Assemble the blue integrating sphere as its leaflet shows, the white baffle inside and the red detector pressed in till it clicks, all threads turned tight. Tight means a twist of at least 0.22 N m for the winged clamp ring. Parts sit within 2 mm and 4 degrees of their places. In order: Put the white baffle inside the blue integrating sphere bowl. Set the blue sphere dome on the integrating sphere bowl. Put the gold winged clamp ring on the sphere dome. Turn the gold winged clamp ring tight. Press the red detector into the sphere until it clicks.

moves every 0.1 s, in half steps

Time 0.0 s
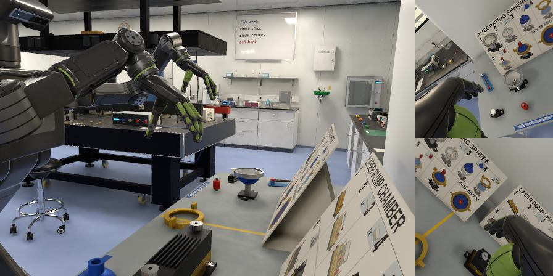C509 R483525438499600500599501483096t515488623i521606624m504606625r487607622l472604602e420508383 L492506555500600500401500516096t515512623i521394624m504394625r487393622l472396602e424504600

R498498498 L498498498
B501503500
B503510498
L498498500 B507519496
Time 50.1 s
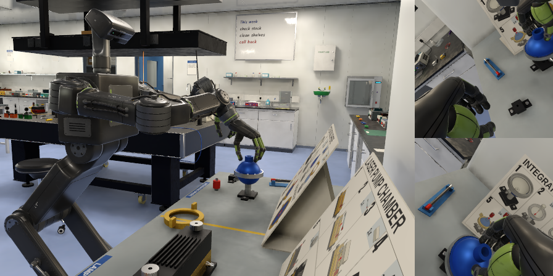C509 R538557527502600501598498482036t514521624i521573625m504572625r487573622l472575610e466516469 L521545586500600500404501527021t515471624i521435625m504435625r487434621l472432609e478522662

hold
hold
R489468488t501504500i500495500m500496500r500495500l500496500 L489500466
R478442474504502499500e490482473 L479504433498502500500e544510448
R460450445508504498500i500498500m500496500r500495500l500496500e471492441 L474508409495504503500
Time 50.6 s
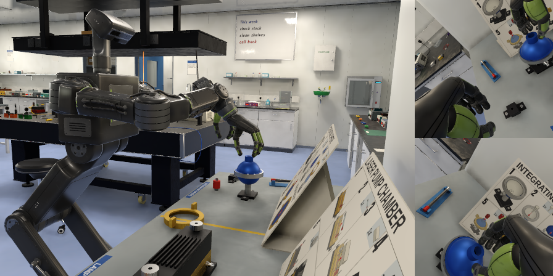C509 R536551525503600502598498481030t515524624i521569625m504569625r487569622l472572610e465514466 L519546579500600499404500527021t515471624i521435625m504435625r487434621l472432609e483523657

R440480421510506498500t500503500i500502500m500496500r500497500l500496500e451510416 L473508402493504504500
R432498412510508498500r500498500 L472508398491504504500
R430508413512508497500t500503500 L472508400490504502500
R430510413512506497500i500496500 L473510404490504502500
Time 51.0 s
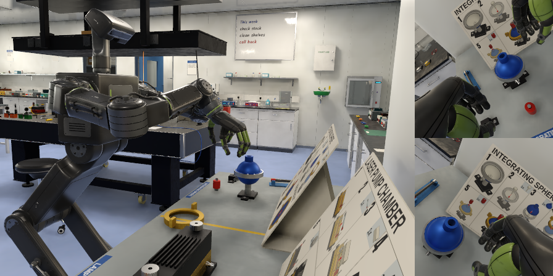C509 R523549508506599509597497476026t515527624i521571625m504565625r488566622l472568610e451517448 L513549557497600492405500530021t515471624i521435625m504435625r487434621l472432609e492528640

R430512413512506499500t501510498i500492499m500498500 L471510404491504504500
R430512413512506499500t499500500i500499500m499500500 L473510402489504504500
R432512414510508498500t500507498i500497499m500498499 L473508402488504503500
R432512414510508498500t499496501i500500501m500501500 L473508402488504503500
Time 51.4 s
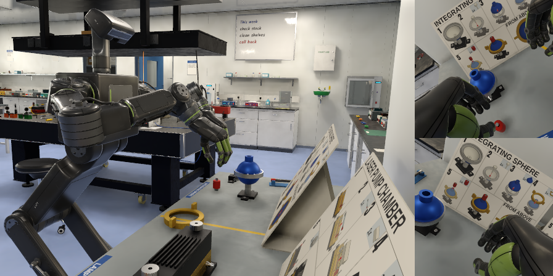C509 R508552489508598517595497470018t515532623i521566625m504564625r488566622l472568610e429519431 L507551536494599485406499533021t515471624i521435625m504435625r487434621l472432609e497533621

R430510415512506499500i500499500 L473510402488504503500e507510417
R432510414512506497500 L473510404488504503500
R432510414512506497500t500498501 L473508404490504502500
R433514416510506498500 L473510405491504504500
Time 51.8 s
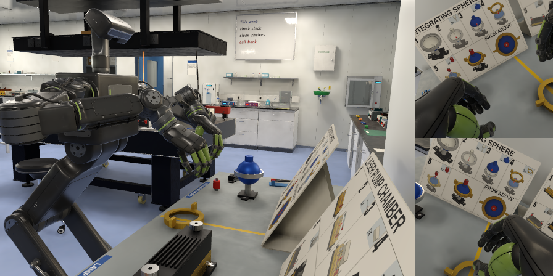C509 R493554471511596525594498466021t515528624i521565625m504565625r488566622l472568610e401516423 L501553513491597478407499536021t515471624i521435625m504435625r487434621l472432609e497535603

R436520420510508498500 L475510405489504504500
R447540434512508497500 L476514407488504503500
R461562451510506498500 L475522411488502503500e482510434
R478568474508504498500 L480542429488502503500
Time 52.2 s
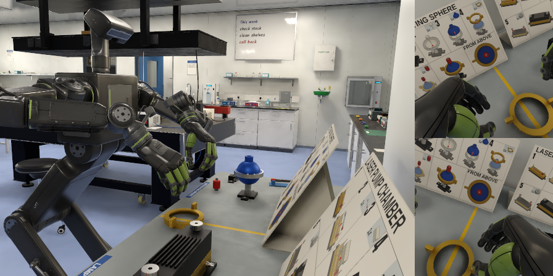C509 R481563456515594532592499461022t515528625i521565625m504565625r488566622l472568610e380510423 L495557492487595472408499539021t515471624i521435625m504435625r487434621l472432609e493537587

R492560491504504499500 L487560450488504503500
R498534502502502500500 L495566475
R499508504 L499558496494502501500
L499534504
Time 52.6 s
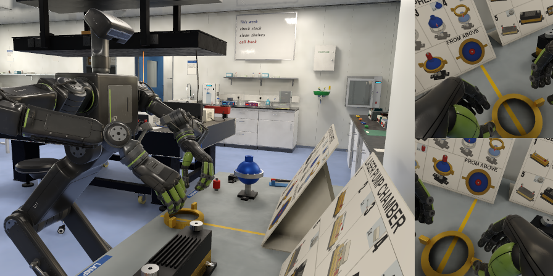C509 R480572455516593534591500459022t515528625i521565625m504565625r488566622l472568610e380510423 L494570485485593467409500541021t515471624i521435625m504435625r487434621l472432609e489545585

hold
hold
hold
hold
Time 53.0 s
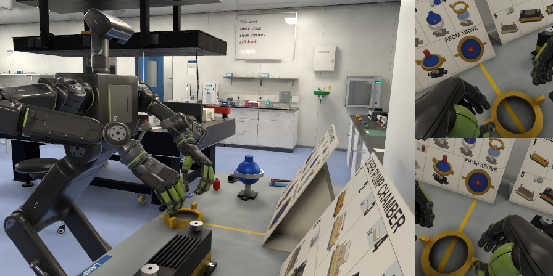C509 R480572455516593534591500459022t515528625i521565625m504565625r488566622l472568610e380510423 L494572485485593466409500541021t515471624i521435625m504435625r487434621l472432609e489546586

hold
R499498504
R501498506 L498496502
hold
hold
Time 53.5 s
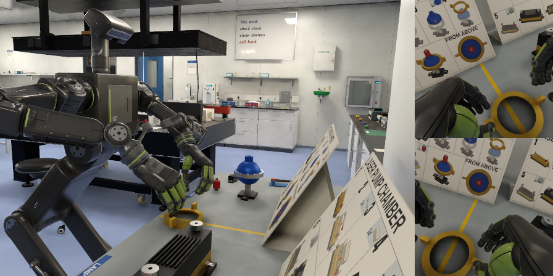C509 R481572455516593534591500459022t515528625i521565625m504565625r488566622l472568610e380511423 L494572485485593466409500541021t515471624i521435625m504435625r487434621l472432609e489546586

R498496502
hold
R498506502 L501504504
R498524502 L505522505
R498538502 L507536505498498500500
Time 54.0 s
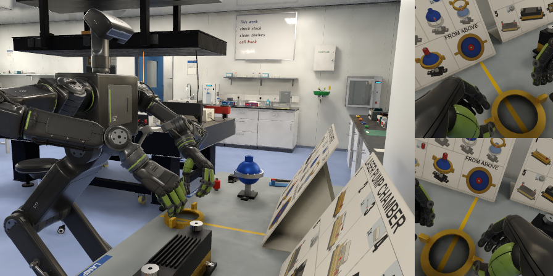C509 R480575455516593534591500459022t515528625i521565625m504565625r488566622l472568610e381511423 L495575485485593466409500541021t515471624i521435625m504435625r487434621l472432609e488547586

R498542502500500502500 L503540503e493514506
R498536502 L498536502
R498530502 L498528502
R498518502 L498518502
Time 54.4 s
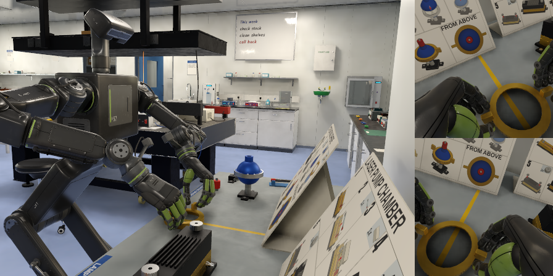C509 R480583455515593535591501459022t515528625i521565625m504565625r488566622l472568610e383514423 L495583485485593465409500541021t515471624i521435625m504435625r487434621l472432609e487550588

R498506502
R498500502
hold
Rt500506500i500496501m500496501r500495500l500494500 Lt500495500i500505500m500505500r500505500l500505500
hold
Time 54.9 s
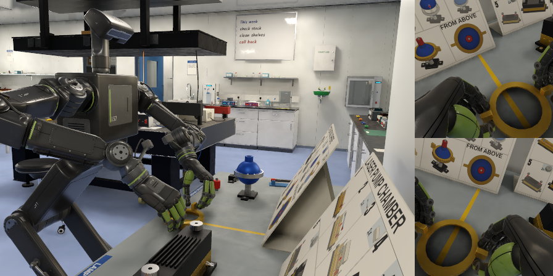C509 R480584455515593534591500459020t515529625i521565625m504564625r487565622l472567610e383514423 L495583485485593465409500540019t515470624i521436625m504436626r487436621l472434609e487551588

Rt500506500i500495500m500495500r500495500l501494499 Li500505500m500505500r500505500l500505500
Rt500505500i500493500m500494500r500495500l501495499 Lt499496500i500505500m500505500r500505500l500505500
Rt501504499i500496499m500498499r500495500l500496500 Lm500505500l500504500
Rt501511496i499493497m500497498 Lt500497501
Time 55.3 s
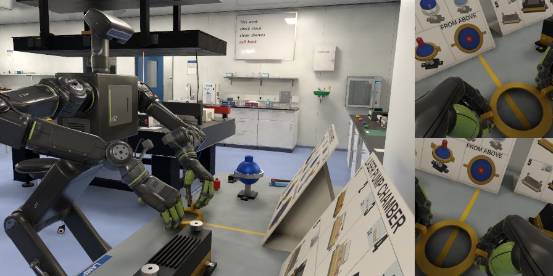C509 R480584455515593534591500459008t515535625i521558626m504559626r487558622l473559609e383514423 L495583485485593465409500540008t515466624i521442626m504442626r487442622l472441609e487550588

Rr500496500l500496500 Lt501497499i500503499m500501499r500506500l500506500
Rt501512496i499493498m500496499 Lt501488496i500506498m500502498
Rt502517493i500490496m500494498 Lt501485494i499508497m500504498
Rt502518493i500489496 Lt501488495i499507497
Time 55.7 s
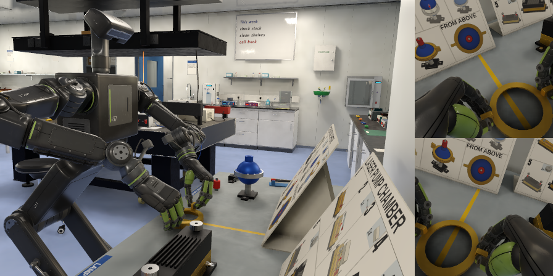C509 R480584455515593534591500459005t515538623i521558625m504558625r487554622l472555609e383514423 L495583485485593465409500540005t515463624i521443626m504443625r487448622l472446609e487551588

Ri500489496r500499500 Lt501488496i499509497m501505498r500502500l501501500
Ri499489496
Rt502516494 Lt501486495i500509497
R498494502i499490497 L498494502
R498486502t502515495 L498486502t501487496i500508497
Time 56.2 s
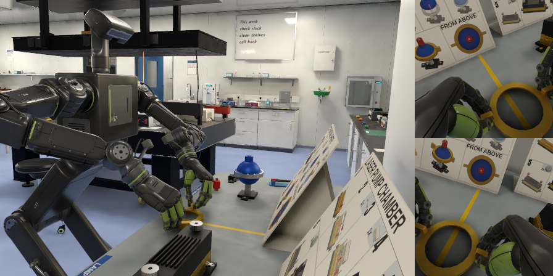C509 R480583455515593534591500459005t515538624i521558625m504558625r487553622l472555609e383514423 L495583485485593465409500540005t515464624i521444626m504443625r487450622l473447609e487550588

R498472502t501514495 L498474502t501488496
R498456502t501513495m501495498 L498456502
R498444502t501512496i499491497 L498442502t501489497i499507498m500504499
R498436502i499492497m500496498 L498436502
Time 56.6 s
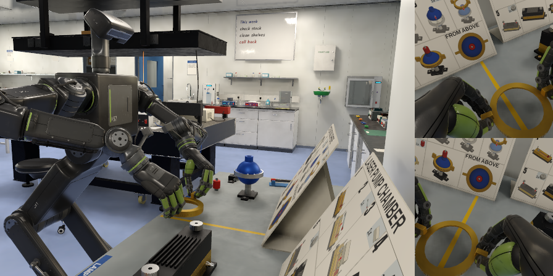C509 R480574455515593534591500459005t515538624i521558626m504558625r487553622l472555609e381512423 L495573485485593465408500540006t515464624i521443626m504443626r487450622l473447609e488547587

R498446502t501511496 L498446502
R498470502 L498472502t500491497e509480492
L498492502t500493498i500506498m500503499
L500498502t500494498i500505498
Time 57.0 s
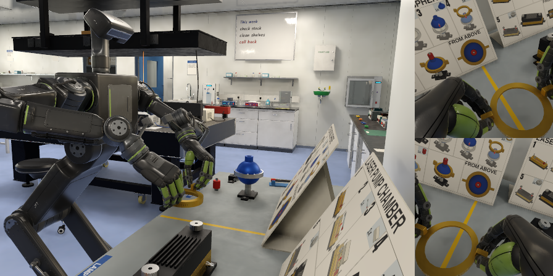C509 R480569455515593534591500459005t515537624i520558625m504558625r487553622l472555609e380510423 L495568485485593465409500540006t515464624i521443626m504443626r487450622l473447609e490544586

Lt500494498
R498482502 L498480502t500495499i500504499m500502499
R498446502 L498446502
R503414503500496498500 L497414507500496500500t500494498
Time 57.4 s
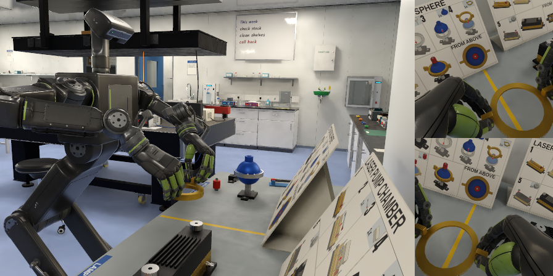C509 R481562455515593534591500459005t515537624i520558625m504558625r487553622l472555609e379509423 L495561485485592465408500540007t515465625i521443626m504443626r487450622l473447609e491542585

R508400509500492500500 L499400513502492500500
R523406522500488500500 L510408527502490500500t500496499i500503499
R547428545500488500500t500512496i500492497 L531430551500488500500e522464524
R563456566500488500500e599526495 L552456571500488500500t500495499e524478552
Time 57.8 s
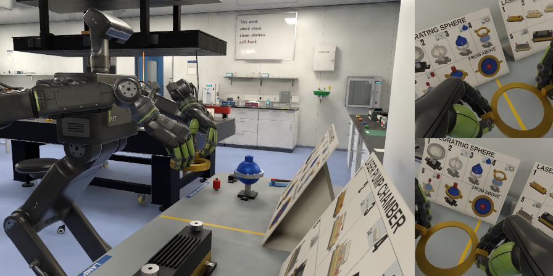C509 R488544462512593536594500467005t514537624i521558625m504558625r487553622l472555609e386510422 L499544492488593464405500532007t515465625i521444626m504443626r487450622l473447609e495533585

R574478576498488500500e611524503 L560480581500488500500e518494566
R577492580498488500500 L561494585500488500500t500496499e511504571
R573498581500488500500 L559498583500488500500e507504572
R572496579500488498500 L559498583500488500500m500501499
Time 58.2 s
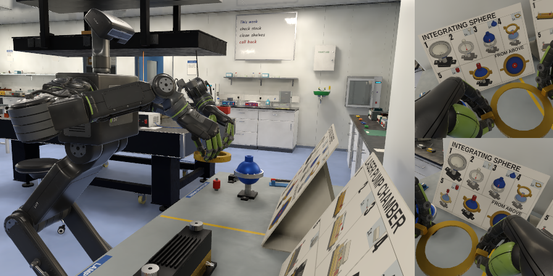C509 R505543478508593536597501476005t514537624i521558625m504558625r487553622l472555609e411515424 L514543510491593463403500523007t515465625i521443626m504443626r487450622l473447609e498533600

R572496579500488498500 L559498583500488500500
R575496580500488498500 L561498583500488500500t500497499
R575496580500488498500 L561498583500488500500t500496499
R575498582500488500500 L561498583500488500500t500495499
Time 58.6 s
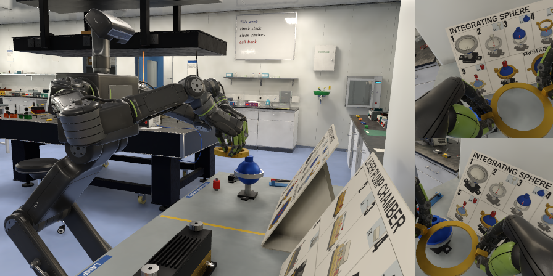C509 R521543495505593537599501485005t514537624i521558625m504558625r487553622l472555609e433518433 L527543528495593463401500514007t515465625i521444626m504443625r487450622l473447609e497533615

R575500580500490500500 L559500583500488500500t500493498i499504498m500503499l500501500e490494566
R569510573500490498500 L553510576500488500500
R556526562500490498500 L544526562500488500500i500504499
R539540541502492498500 L530540543502492500500t500493498i500505499
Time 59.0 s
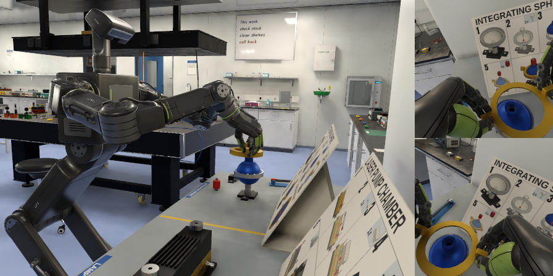C509 R536547510501593537600501493005t514537624i521558625m504558625r487553622l472555609e450519446 L539547543497593462400499506006t515465624i521443626m504443626r487450622l473448609e495534628

R518546519 L512544520
R503538503 L501536504
L496518499t500494498
R495502497 Li500504499
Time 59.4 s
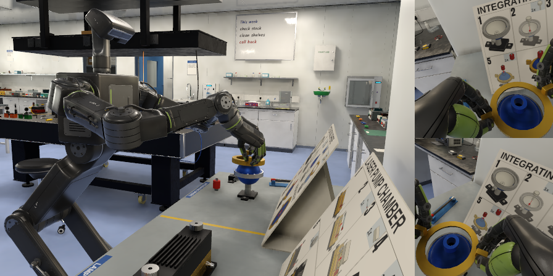C509 R537554511502593538600500494005t514537624i521558625m504558625r487553622l472555609e451523449 L540554544498593463400500505006t515465624i521444626m504443626r487450622l473448609e492537631

Lt500495499m500502500
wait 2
Lt500496499i499503499
R497496497 L497496497m500501499
Lt500497499i500502499
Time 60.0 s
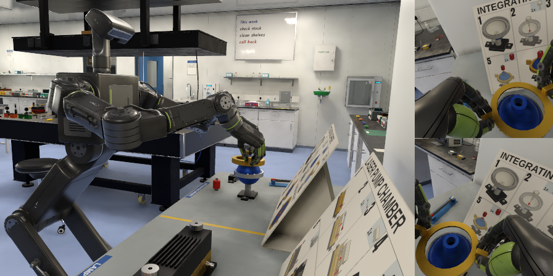C509 R537554511502593538600500494005t514537624i521558625m504558625r487553622l472555609e451523448 L540554544498593463400500505007t515466625i521444626m504444626r487450622l473448609e492537630

R497498497
R498498498 Lt500497499
hold
Lt500495499i499503499
R500508502 L500506502t500494498
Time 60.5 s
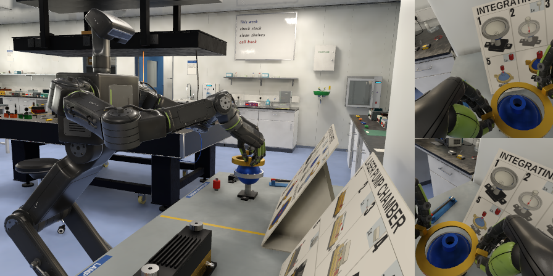C509 R537554510502593538600500494005t514537624i521558625m504558625r487553622l472555609e451523448 L540554543498593463400500505007t515466625i521444626m504443626r487450622l473448609e493537630

R502520502502500498500 L503516503502500498500
R502526502503500497500 L503522503
R500524500 L500522502t500494498i500504498m500502499
R498520500 L498520500t500492498i500505498
